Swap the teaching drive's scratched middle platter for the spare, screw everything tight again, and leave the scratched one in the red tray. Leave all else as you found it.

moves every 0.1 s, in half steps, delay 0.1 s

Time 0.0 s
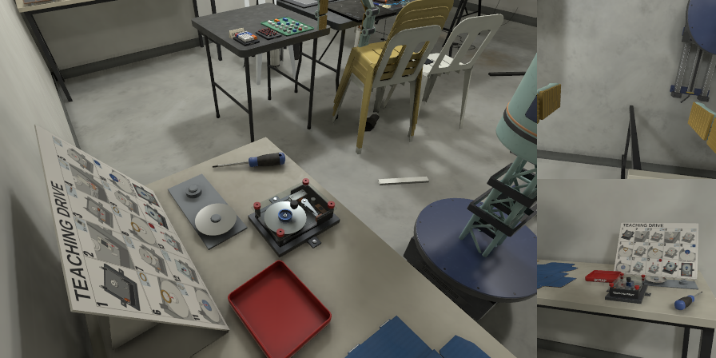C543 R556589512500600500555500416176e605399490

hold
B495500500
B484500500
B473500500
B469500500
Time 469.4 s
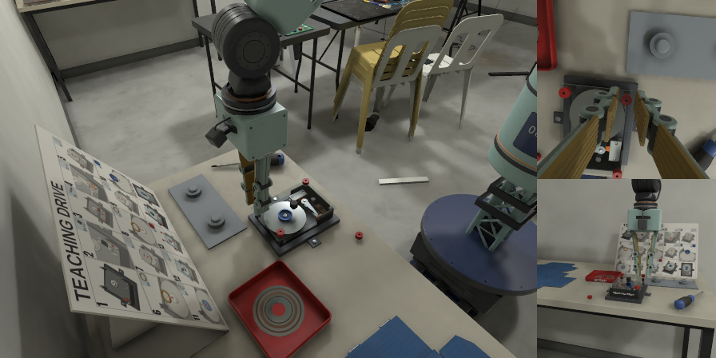C543 R492625372500600500447500585025e581470403

R500500500500462500500
R500500500500432500500
R500500500500418500500
R500500500500416500500
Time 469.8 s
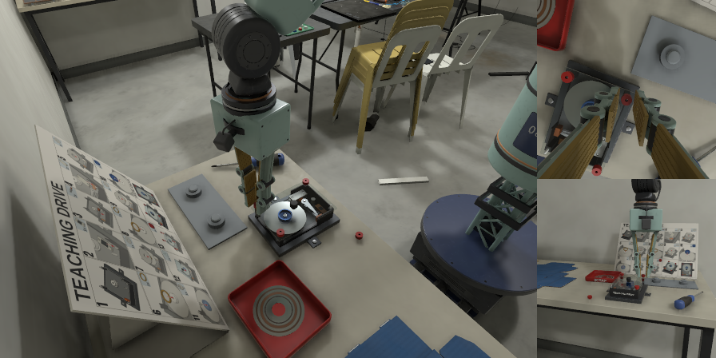C543 R492625372500600500417500556023e581470403

R500500500500416500500
R500500500500416500500
R500500500500418500500
R500500500500418500500
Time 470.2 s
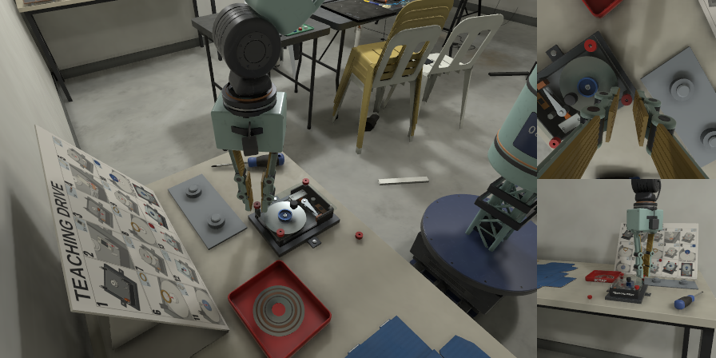C543 R492625372500600500401500490023e581470403

R500500500500416500500
R500500500500416500500
R500500500500418500500
R500500500500418500500
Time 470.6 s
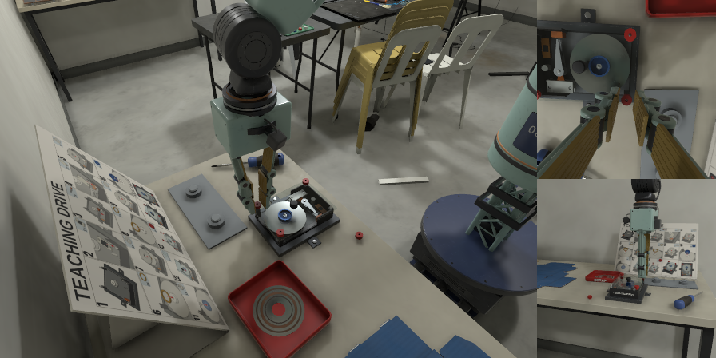C543 R492625372500600500420500440023e581469403

R500500500500416498500
R500500500500416498500
R500500500500416500500
R500500500500418500500
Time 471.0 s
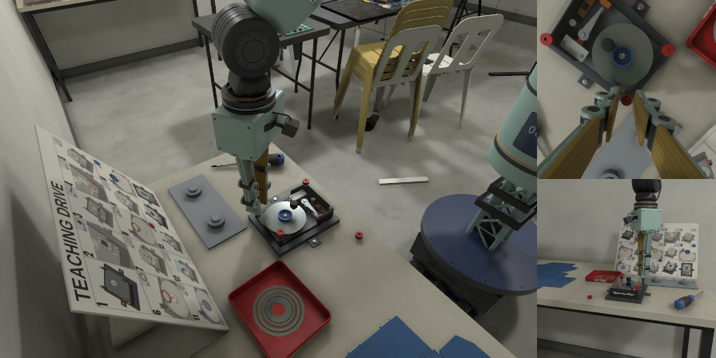C543 R492625372500600500470500404023e581470403

R500500500500418500500
R500502500500416500500
R500500500500416500500
R500498500500418500500
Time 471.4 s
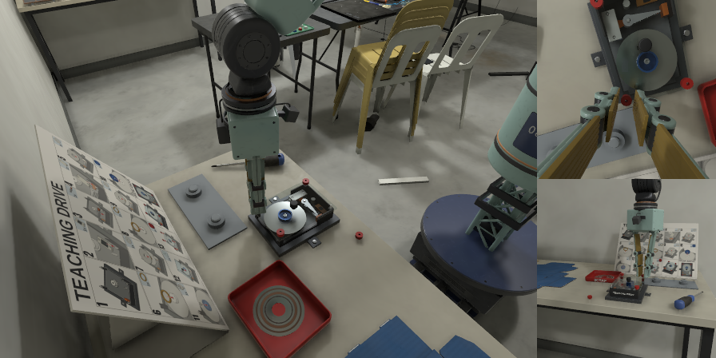C543 R492625372500600500531500405023e581470403

R500500500500418500500
R500500500500416500500
R500500500500416500500
R500500500500418500500
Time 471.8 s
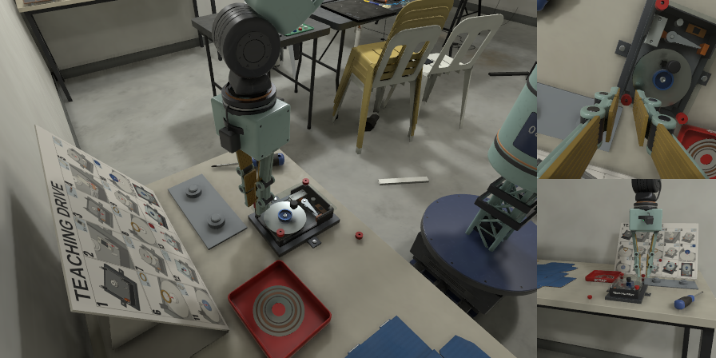C543 R492625372500600500581500441023e581470403

R500500500500418500500
R500500500500416500500
R500500500500416500500
R500500500500416500500
